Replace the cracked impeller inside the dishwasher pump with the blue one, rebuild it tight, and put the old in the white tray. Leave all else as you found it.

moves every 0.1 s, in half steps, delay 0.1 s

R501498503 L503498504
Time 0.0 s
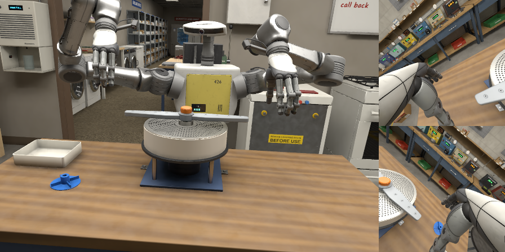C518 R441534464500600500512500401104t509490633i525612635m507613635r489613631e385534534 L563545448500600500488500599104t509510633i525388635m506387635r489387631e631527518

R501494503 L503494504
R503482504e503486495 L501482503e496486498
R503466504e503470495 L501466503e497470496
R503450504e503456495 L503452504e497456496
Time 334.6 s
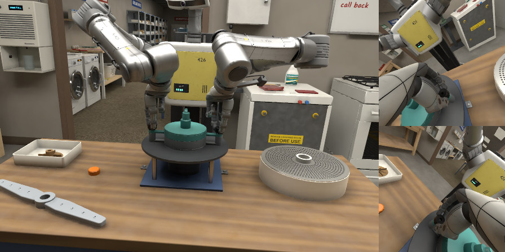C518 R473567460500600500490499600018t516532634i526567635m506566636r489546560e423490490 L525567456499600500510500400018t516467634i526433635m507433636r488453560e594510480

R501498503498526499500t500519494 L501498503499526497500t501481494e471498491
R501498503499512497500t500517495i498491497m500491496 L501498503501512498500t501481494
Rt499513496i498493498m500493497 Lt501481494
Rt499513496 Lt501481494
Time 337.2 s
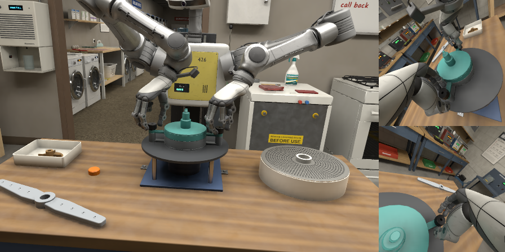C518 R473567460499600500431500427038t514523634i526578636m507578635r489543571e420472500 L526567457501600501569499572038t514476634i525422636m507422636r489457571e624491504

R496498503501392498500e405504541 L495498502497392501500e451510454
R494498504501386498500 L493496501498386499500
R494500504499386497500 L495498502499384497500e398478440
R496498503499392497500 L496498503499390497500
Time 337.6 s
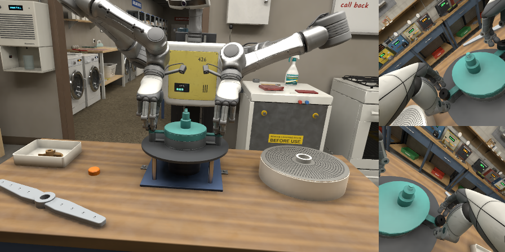C518 R473567460498600500504500400038t514523634i526578636m507578635r489543571e400475509 L525567456498600501497499600038t514476634i525422636m507422636r489457571e611491494

R497498501500412496500e425534535 L499498502498410495500
R500496500500436496500 L501498503500434496500
R502498501499460497500 L503498504502458496500
R502498501501476498500 L503498504501476498500
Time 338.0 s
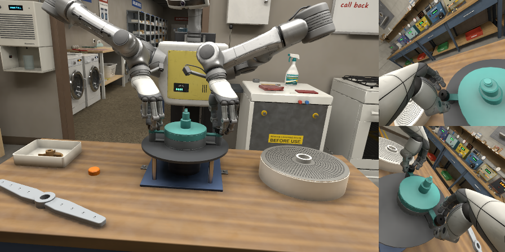C518 R473567460499600499551500414038t514523634i526578636m507578635r489543571e388480515 L525567456499600500449500586038t514476634i525422636m507422636r489457571e597487488

hold
R502498501501498498500
hold
hold
Rt500502500i500497500m500498500 Lt500497500i500503500m500503500
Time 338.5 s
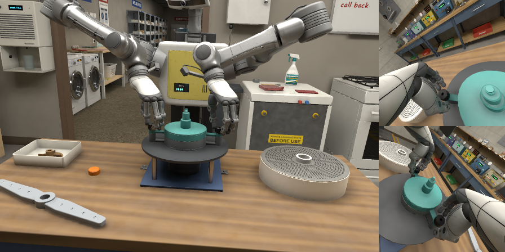C518 R473567460499600500555500417038t514523634i526578636m507578635r489543571e387481515 L525567456500600500445500584038t514476634i525422636m507422636r489457571e595487487

R501498503500502500500t501504500i500495500m500495500 Lt501495500i500506500m500506500
Ri500495500 Lt501495500
R501498503500502500500t501504500i500495500m500495500 L503498504500502500500t501495500i500506500m500506500
Rt501503500i500495500m500495500 Lt501496500i500506500m500506500
R502500501500502500500t500503500i500495500m500495500 L502500501500502500500t501496500i500506500m500506500
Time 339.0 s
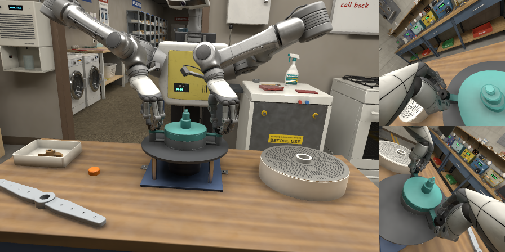C518 R473567460500600500555500416029t515527634i526572636m507573635r489543571e387481515 L525567456500600500446500584026t515471634i525428636m507428636r489457571e595487488

R502500501500506500500t500503500i500494500m500495500 L502500501500504500500t500501500i500506500m500506500
R502498501500512500500t501503500i500494500m500495500 L502498501500510500500t500499499i500502499m500501499
R501498503500524500500t500499500i500499500m500495500 L501498503500524500500t501490498i500504499m500504498r500500499e518502509
R500500504500540500500t500507498i499496498m500497498r500500499 L500500504500542500500t502481495i499507497m500506496r500500497
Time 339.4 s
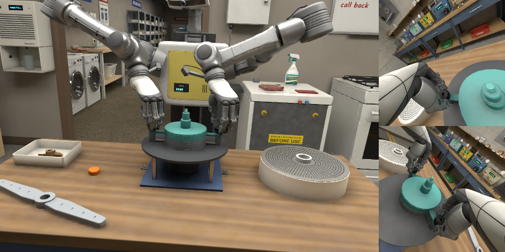C518 R473567460500600500549500413021t515530634i526567636m507567636r489543571e389480515 L525567456500600500450500587021t515471634i526433636m507433636r489457571e598487488

R500500504501570503500t501515496i498493497m500495497r500500497 L501498503499570502500t502476493i498510497m500509496
R503500504501598503500t502522493i498489496m499491495e587462458 L502500501501596503500t502478493i498511496m499510496r500500497e596528540
R504498502499612502500t501519494i498488496r500500497 L504498502501612503500t502478493m499511496r500500497
R503498504498614504500t501519494m500490496r500500497 L503498504499616502500t502478493r500500497e590520557
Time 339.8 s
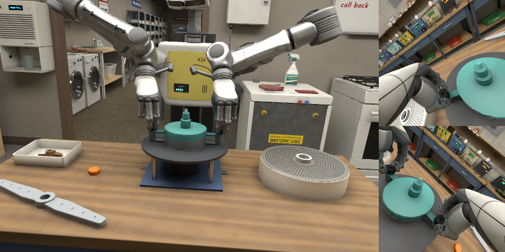C518 R473567460501600501497501400018t516532633i526567635m506567635r489543568e403474508 L525567456500600501503499600018t516468634i526433635m506434635r489457567e614491496

R501498503500616504500t501519494r500500497 L501500503499616502500t502479493m500510496r500500497
R501498503501614503500t501519494r500500497e607500454 L501500503501612503500t502479493r500499497
R501498503501598503500t501519494r500501497 L501500503501598503500t502479493i498512496r500499497e509466527
R501498503501582503500t501519494r500501497 L502498501501582503500t502480493r500499497
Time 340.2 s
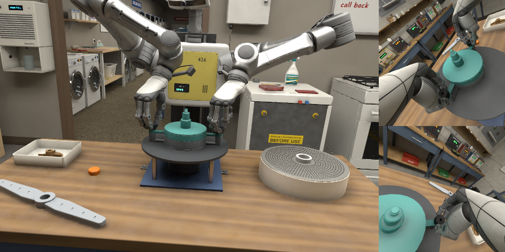C518 R473567460500600500433501426018t516532634i526566635m507566635r489543565e419472501 L525567457501600500568499574018t516467634i526433635m506433635r489456564e623491503

R501498503502574501500t501519494r500501497 L500498500501572503500t501480493r500499498e482478496
R501498503500576500500t501519494r500501498 L500500500502572501500t501480493e495532478
R502498501500578500500t501520494m499491496 L499500502500578500500t501480493r500498499e503580461
R502498501502582501500t501519494r500501499 L501498503502584501500t501480494
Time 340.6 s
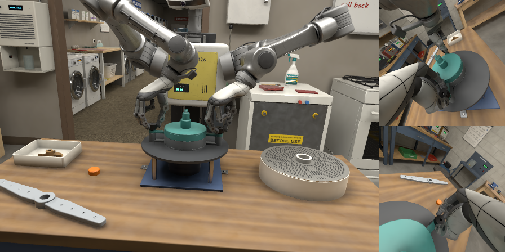C518 R473567460500600500402500481018t516532634i526566635m507566635r489545561e431477495 L526567456500600499598500520018t516467634i526433635m507433635r489455561e623493502

R502498501502594501500t501519494r499501499 L501498503503596499500t501480494
R501498503500606500500t501519494r499501499 L499498502503608499500t501481494m500512495
R501498503500612500500t501519494e498542481 L498498504503614499500t501481494e422554431
R501498503501614498500t501519494 L498498504503616499500t501481494
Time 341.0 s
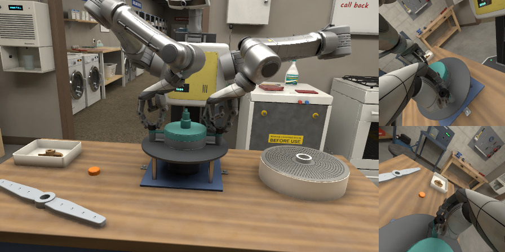C518 R473567460500600500412500548018t516532634i526566635m507566635r489546560e433484491 L526567456500600499588500453018t516466634i526432636m507433636r489453560e614506491

R502498501501614498500t501519494 L500498504503616499500t501481494m499512495e401532439
R500498500501610498500t501519494 L501498503504612497500t501481494e398514448
R499498502500592500500t501518494 L501498503502594496500t501480494
R501498503500570500500t501518494m499490496 L501498503501570498500t501480494e434502475
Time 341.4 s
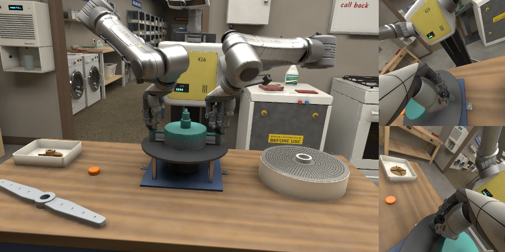C518 R473567460500600500472500596018t516533633i526567635m507567635r488546560e425490490 L525567456499600500528500404018t516467634i526433636m507433636r489453560e597509481

R502496501501546498500t501518494 L503498504501546498500t501480493
R502496501499528497500t501519494 L503496504499528497500t501480493
Rt501518494m500490496 L501498503499514497500t501480493
Rt501518494i498488496 Lt501480493
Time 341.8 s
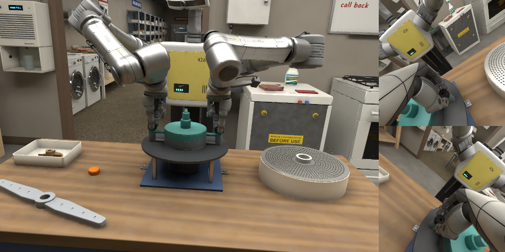C518 R473567460500600500502500600018t516533633i526567635m506567635r488546560e420491491 L525567456500600500498500400018t516467634i526433635m507433635r489453560e591509479

R501498503500500500500t501518494 Lt501479493
Rt501518494 Lt501479493
Rt501518494 Lt501479493
Rt500514496i498491497m500493497 Lt501484496i498509498m500508497
Rt500505499i499497499m500497499 L502498501500498500500t500495499i499503499m500503499
R501498503500498500500t500499500i500501500m500501500 Lt500501500i500499500m500499500
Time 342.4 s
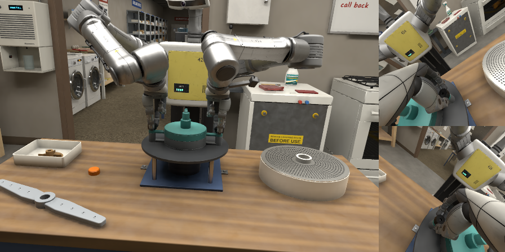C518 R473567460500600500503500600018t516532634i527567635m507567635r488546560e420491491 L525567456500600500497500400018t516468634i526433636m507433635r489453560e591509479

R502498501500496500500 L502498501500496500500
R502498501500492500500i500501500m500501500 L501498503500492500500t500501500
R501498503500482500500t500499500i500501500m500501500 L501498503500482500500i500499500m500500499
R501498503498466499500t500497500i500502500m500503500e528496493 L501498503500468500500t500503500i500497500m500498500
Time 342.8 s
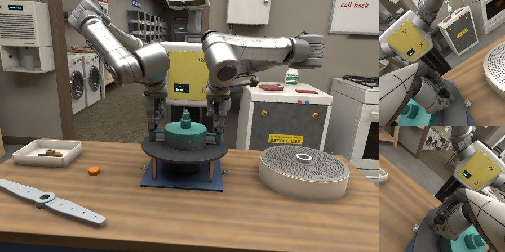C518 R473567460500600501499499600022t515531634i527569636m507568636r488546560e421491490 L525567456500600500502500400022t515469634i526431636m507431636r489453560e592509480

R501498503498434499500t499493500i500508500m500509500r500499503 L501498503499434502500t499506499i500492499m500492499r500501503
R501498503497404501500t499493500i499508500m500509500r501498506 L503498504497404501500t499507500i500492500m500490500r500501506e572488530
R503498504499386502500r501497507 L503498504499386502500m500493500r500501506
R502496505499382502500t500499501m500502500r501498507e545470504 L503496504499384502500t500502500r500501506e587472553
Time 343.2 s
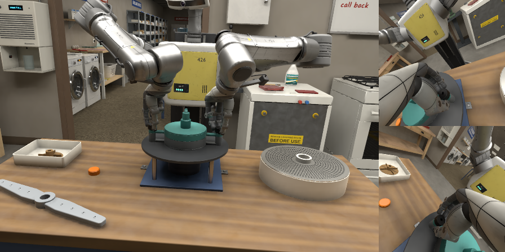C518 R473567460501600500458501591034t514525634i527575636m507576636r489545563e427489490 L525567456501600500542499409034t515474634i526424635m507424635r489454563e601508483

R498498504499382502500 L501498503499382502500r500502505
R496498503499384502500t500501500r500500503 L498496504499384502500m500501500r500502504e571450564
R498498504499392502500 L496498503499390502500
R498498504498398499500r500500501e488464521 L497498501497398501500e530430552
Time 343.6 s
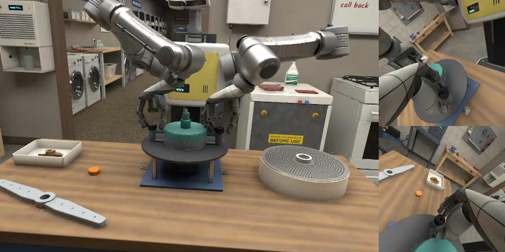C518 R473567460500600501402500521038t514524634i526578636m507578636r490543570e432480493 L526567456501600501598499479038t514476634i526422636m507422635r489457570e620497498

R497498501498408499500 L497498501497408501500e509424545
R497498501498420499500 L497496505496420503500
R496498503500428500500 L496498509499428502500e513494515
R499498502500424500500 L497498507499426502500e527554495
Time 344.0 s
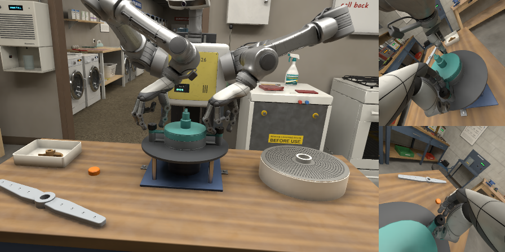C518 R473567460500600500406500465037t514524634i526578636m507578636r490543571e428475496 L526567456501600501594499535038t514476634i526422636m507423635r489457571e621486504

R499498502498410499500 L498500504498410499500e518574477
R499498502498396499500 L498498499496394500500
R496498505498388499500 L495496502496386500500
R494498504499386497500e393516546 L493496501496384500500e423494443
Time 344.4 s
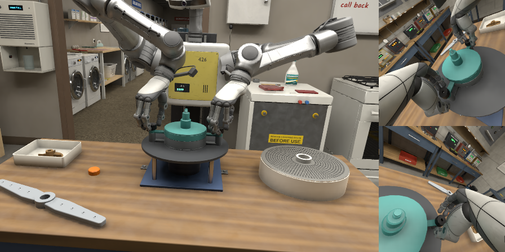C518 R474567460499600500454500411038t514524634i526578636m507578636r490543571e411473504 L526567456500600501547499588038t514476634i526422636m507423635r489457571e621497499

R495498502501386498500 L495498502498384499500
R497498501501390498500 L497498501499390497500
R499498502500412496500 L499498502500410496500e400468458
R500498500500436496500e449530522 L501498503500434496500
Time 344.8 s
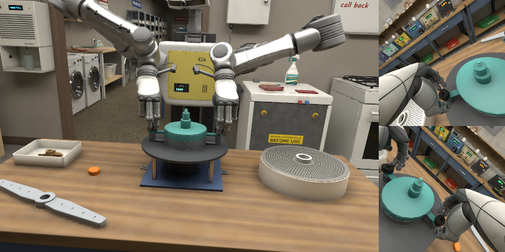C518 R473567460498600500531501405038t514524634i526578636m507578636r490543571e392478513 L525567456498600500470499595038t514476634i526422636m507423635r489457571e603492489

R500496500500460496500 L502496505500458496500
R502498501499476497500 L503496504499476497500
R502498501 L501498503499490497500
R502498501501498498500 L501498503501496498500
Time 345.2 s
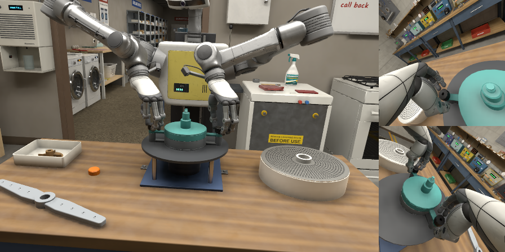C518 R473567460499600499555500416038t514524634i526578636m507578636r490543571e388481515 L525567456499600500446500584038t514476634i526422636m507423635r489457571e597490487

hold
hold
Rt500502500i500497500m500497500 L502500501500502500500t500499501i500504500m500503500
R501500503500502500500t501504501i500494500m500495500 Lt501496501i500507500m500505500
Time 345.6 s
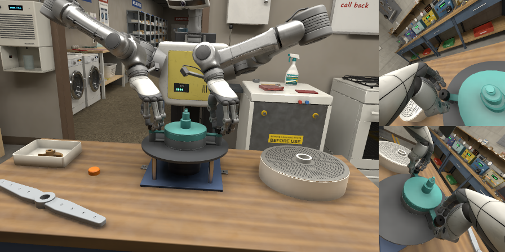C518 R473567460500600500555500417037t514524634i526578636m507578636r490543571e387482515 L525567457500600500445500583037t514476634i526422636m507423635r489457571e596490487

Rt501504500i500494500m500495500 L501498503500502500500m500505500
R501498503500502500500t501504500i500494500m500495500 L501498503500502500500t501494500i500507500m500505500
R501498503500502500500t501505500i500494500m500495500 Lt501494500i500507500m500505500
R501498503500504500500i500494500m500495500 L501498503500502500500t501494500i500507500m500505500
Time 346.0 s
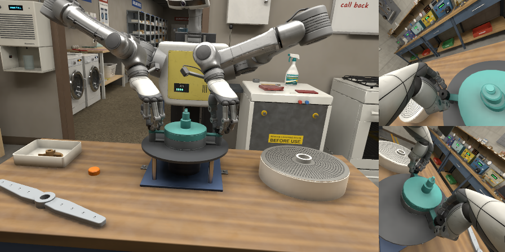C518 R473567460500600500555500416027t515528634i526571636m507572636r490543571e387481515 L525567456500600500446500584027t515472635i526429636m507428635r489457571e596490487

R501498503500506500500t501504500i500494500m500494500 L501498503500506500500t500499500i499507500m500505500
R501498503499510502500t500499500i500499500m500494500 L502498501500510500500t500500499i499502499m500505500
R501500503499522502500t500502499i499497499m500499499 L502500501500524500500t501493498i499506498m500502499e521502508
R501500503500540500500t501510498i499493498m500496498r500501499 L501500503499540502500t502483496i499508497m500504498r500500498
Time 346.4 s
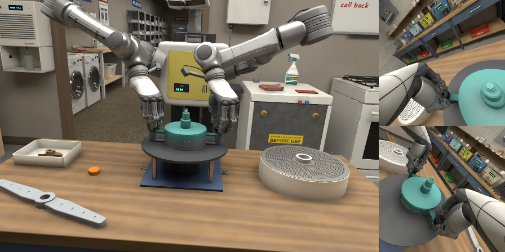C518 R473567460500600500549500413021t515530635i526567636m507567636r490543571e389480515 L525567456500600500450500587021t515471635i526434636m506434636r489457571e598490488

R502500505502570501500t502519495i498490497m500494496r500500497 L500498504499570502500t503476493i498511496m500506496r500500497
R503498504501598503500t502521494i498488496m500491496e586464460 L501498503501598503500t502480495i498510497m500506497r500500497e593526543
R504498502501612503500t502521493i497487495m499490495r500500497 L501498503501612503500t502479494i498512496m500508497r500500497
R504498502499614502500t502521493r500500497 L503498504499614502500t502478493i498513496m500509497r500500497
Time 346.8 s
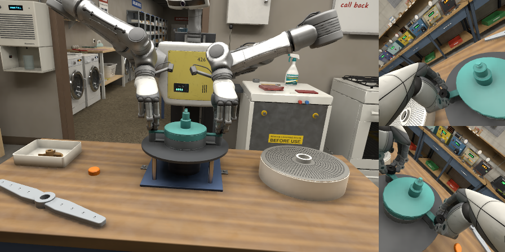C518 R473567460501600501507501400018t516532634i526567636m507567635r490543568e398475510 L525567456500600501493499600018t515468634i526434636m507434635r489457568e610492493

R501498503499614502500t502521493r500500497e614488449 L501500503499614502500t502477492i497514495m500509496r500500497e572510553
R501498503500610504500t502521493m500491496r500500497 L501500503501610503500t502477493r500499497
R501498503501598503500t502521493r500501497 L501498503501598503500t502478493r500499497e513464528
R501498503501584503500t502521493m500491497r500501497 L500498500501584503500t502478493i497515495m499510496r500499497
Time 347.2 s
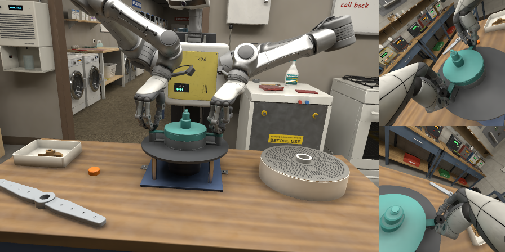C518 R473567460500600500427500431018t516532634i526566636m506567635r490543564e422473499 L526567457501600500573499568018t516467634i526433636m507433635r489456564e624491504

R499498502502576501500t502521493 L500498500502574501500t502479493e484478497
R501498503502578501500t501521493i498487496r499501498 L500500500500576500500t502478493r500499498e493530479
R501498503502582501500t501521493m500491496 L500500500500582500500t502478493e498576463
R501498503502586501500t501521493r500501499 L502498501502588501500t502478493r500498499
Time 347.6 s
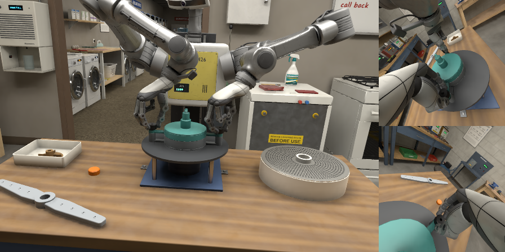C518 R473567460500600500402500481018t516533634i526567636m506567635r489545561e431477495 L526567456501600499598499520018t516467634i526433636m506433635r489455561e623495502

R501498503500596500500t501521493r500502499e522534477 L499498502504598502500t502479493
R499498502500606500500t501520494 L498498504503610499500t501480493
R499498502500612500500t501521493 L498498504503614499500t501479493
R499498502501614498500t501520494m500490496 L498498504503616499500t501479493e406544432
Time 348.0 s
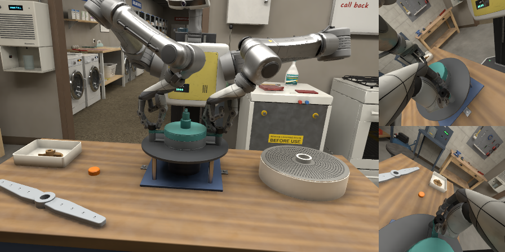C518 R473567460500600500413500550018t516533634i527567636m506567635r489547560e432485491 L526567456500600499587500451018t516466634i526433636m506433635r489453560e614507490

R499498502501614498500t501520494 L499498502503616499500t501479493
R499498502501608498500t501520493e460530496 L499498502501612498500t501479493e399510451
R499498502500590500500t501520493 L501498503501592498500t501479493
R501498503500566500500t501521493 L501496503501568498500t501479493e436498476
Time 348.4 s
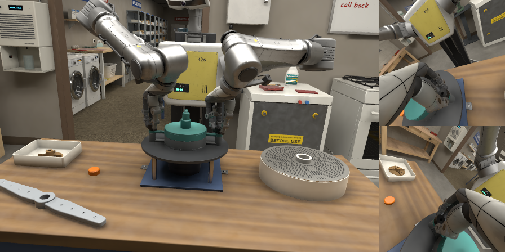C518 R473567460500600500474500597018t516533634i527566636m507567635r489547560e425490490 L525567456499600500526500404018t516466634i526433636m506433635r489453560e597510481

R501498503500542500500t501521493 L501498503501544498500t501479493
R501498503499526497500t501521493 L501498503499526497500t500486496i498513496m500508497
Rt501521493 L501498503499512497500t500486496
R501498503500504500500t501521493 Lt500485496i498512496
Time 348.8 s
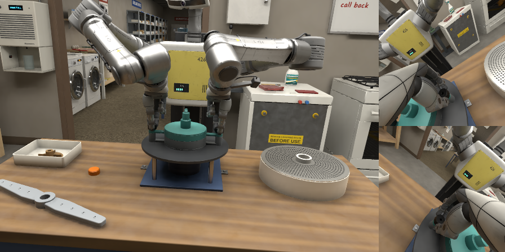C518 R473567460500600500501500600018t516533634i527566636m507567635r489547560e421491491 L525567456500600500499500400018t516467634i526433636m506433635r489453560e592510479

Rt501521493 Lt500482495i497513496
Rt501521493 Lt501480493m500509496
Rt501515496i498491497m500493497 Lt500485496i498510497m500507497
R499498502498498499500t500504499i499497499m500498499 Lt500496499i500503499m500502499
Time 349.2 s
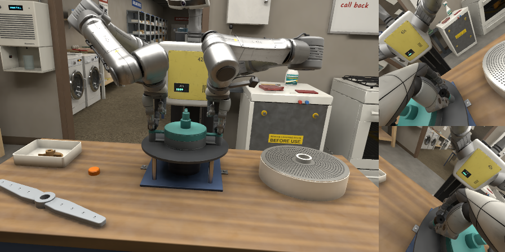C518 R473567460500600500503500600018t516532634i527566636m507567635r489547560e420491491 L525567456500600500497500400018t516467634i526433636m507433635r489453560e591510479

Rt500499500i500501500m500501500 L501498503500498500500t500501500i501500500m500499500
R501498503500496500500 L501498503500496500500t500501500i500499500
R501498503500492500500t500499500i500501500m500501500 L502498501500492500500t500501500m500499500
R501498503500480500500 L502498501499482502500i499499500m500499500
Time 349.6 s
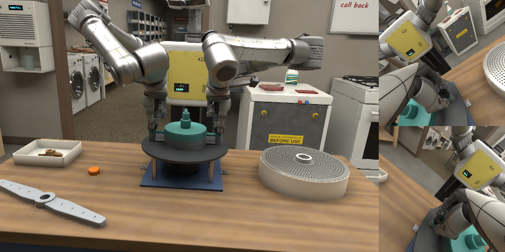C518 R473567460500600500500500600022t515530634i527568636m507568636r489547560e420491491 L525567456501600500500500400022t515469635i527432637m507431635r489453560e591510479

R501498503500464500500t500497500i500503500m500503500 L501498503499464502500t500503500i500497500m500497500
R501498503500432500500t499493499i499508499m500508499r500498504 L501498503500430500500t499506500i499491499m500493500r500502503e547496518
R501498503500402500500t499491499i499509499m500510499r500499505 L501500503500400500500t499508499i499488498m500490499r500503507
R503498504499386502500t499495500m500506500r500499506e556474498 L503498504500386500500t499505500i499493499m500494500r500503507e586480546
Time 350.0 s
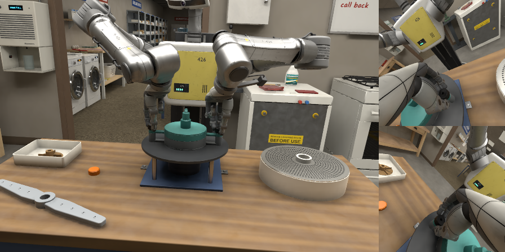C518 R473568460501600501456500590035t514524634i526575635m507575635r489545563e427489489 L525567456501600500544500410034t514474634i526424636m507424635r489455563e601509483

R503498504497382501500t500499500r500499506 L503498504499384502500t500502500i500498500r500501506
R500496504497382501500r500499505 L500496504499382502500r500500504e584462561
R498496504499384502500r500498504 L498498504499384502500r500500503
R496498503499390502500e499462520 L499498502497390501500i500501500
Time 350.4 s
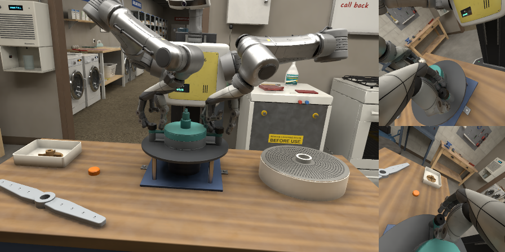C518 R473567460500600501404500529038t514523634i526578635m507578635r489544570e432482492 L526567456501600501596499472038t514477634i526422636m507423635r489456570e618501495

R497498501500396500500 L497500501497396501500r500500501e532430553
R497498501498406499500 L496498503497406501500
R496498503498416499500 L497496505499416502500
R498498504498424499500 L497498507499424502500e514502511
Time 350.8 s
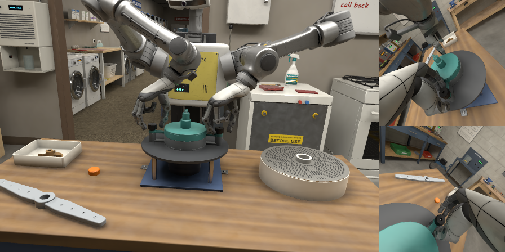C518 R473567460500600501408500462038t514523634i526578635m507578635r489543571e427475496 L526567456501600501593498538038t514477634i526422636m507422635r489457571e623489504

R499498502500418500500 L497500505497418501500e515534496
R499498502500408500500 L498500504497408501500
R497498501498398499500e418494536 L496498503497396501500
R496498503499392497500 L495498502498390499500
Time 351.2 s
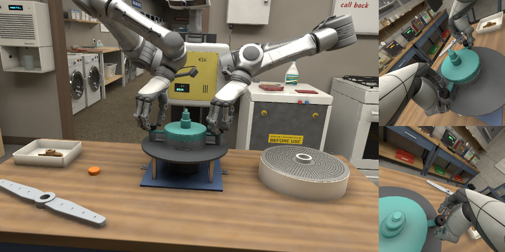C518 R473567460499600501449500414038t514523634i526578635m507578635r489543571e415473502 L526567457500600502552499586038t514477634i526422636m507422635r489456571e623494502

R496498505499386497500 L495498502496384498500e418492440
R495500502499384497500e389530551 L496498500497384496500
R495498502499396497500 L497498501497394496500
R497498501499416497500 L499496502500414496500
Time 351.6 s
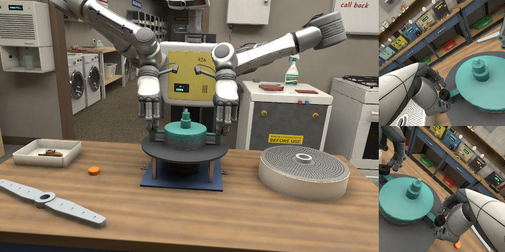C518 R473567460498600500526501404038t514523634i526578635m507578635r489543571e394477512 L525567456498600500475500597038t514477634i526422636m507422635r489456571e606492491

R500498500500442496500 L503498504500440496500
R502498501502464496500 L503498504499462497500
R502498501501480498500 L503500504501478498500e473492491
hold
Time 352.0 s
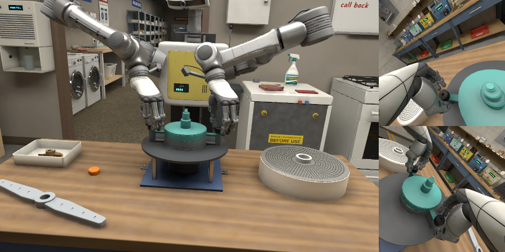C518 R473567460499600500554500416038t514523634i526578635m507578635r489543571e388481515 L525567456499600499447500585038t514477634i526422636m507422635r489456571e598490487

R501498503501498498500
R501498503
L501498503
hold
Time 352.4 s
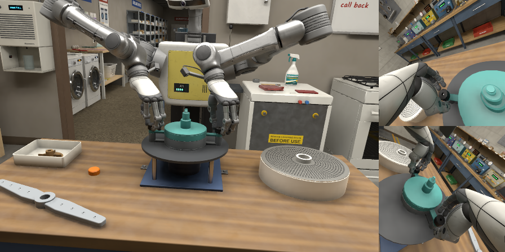C518 R473567460500600500556500417038t514523634i526578635m507578635r489543571e387482515 L525567456500600500445500583038t514477634i526422636m507422635r489456571e596489487

Rt500502500i500498500m500497500 Lt501496500i500504500m500503500
Rt501504500i500496500m500495500 Lt501494500i500506500m500505500
R501498503500502500500i500496500m500495500 L501498503500502500500t501494500i500506500m500505500
Rt500503501i500496500m500495500 Lt501495500i500506500m500505500
R501500503500502500500t500503501i500496500m500495500 L501498503500502500500t501495500i500506500m500505500
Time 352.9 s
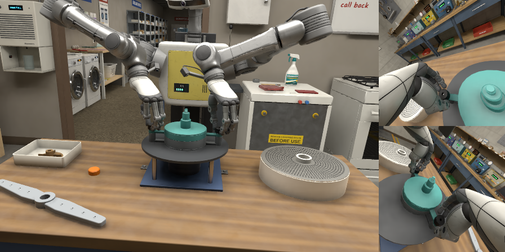C518 R473567460500600500555500416030t515527634i526574635m507573635r489543571e387482515 L525567456500600500446500584027t515471634i526428636m507427635r489456571e596489487

R502500501500502500500t500503500i500496500m500495500 Lt500500499i500506500m500505500
R502498501500504500500t501505500i500496500m500495500 L500498500500504500500t500501500i500506500m500505500
R501498503500506500500t501505500i500496500m500495500 L502498501500506500500i499501500m500505500
R501498503499516502500t500499500i500496500m500499500e516486494 L501498503500514500500i499500499m500503500
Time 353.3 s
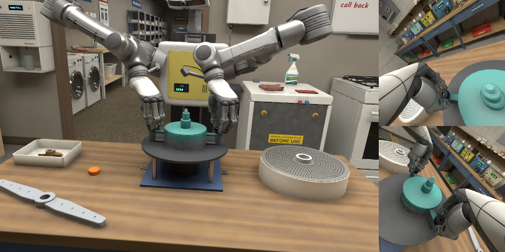C518 R473567460500600500554500416023t515530634i526570635m507568636r489543571e387482515 L525567456500600500447500585022t515471634i526433636m506432636r489456571e596489487

R501498503499530502500i500496500 L500498504500528500500t501491498i499505498m500502498r500500499
R503500504499552502500t501506499i499499500m500496499 L501500503499552502500t501484496i499510497m500506497r500500497
R502500505500582500500t501515497i499496498m499492497r500501498 L501500503499584502500t501484495i499511497m500507496e582522533
R501498503499604502500t502519495i498493497m499490496r500500497 L501498503499606502500t501485496r500500497
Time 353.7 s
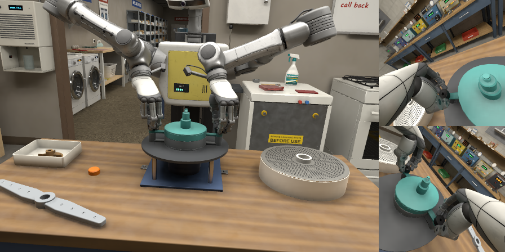C518 R473567460500600500528500404021t515531634i526568636m507567636r489543571e395476512 L525567456500600500472500596019t515469634i526434636m507434635r489456569e607492491

R502498501499612502500t502519494i499491497m499489495r500500497e609472449 L501498503501612503500t501483495i498511497m500508497r500500497
R502498501501614503500t502520494i498490497m500488495r500500497 L501498503501614503500t501481494i497512496m500509496r500500497
R501498503501612503500t502522493r500500497 L500498504501612503500t502480494r500500497e561502549
R501498503501606503500t502522493r500500497 L500500504501606503500t502480494i497513496r500499497e530474539
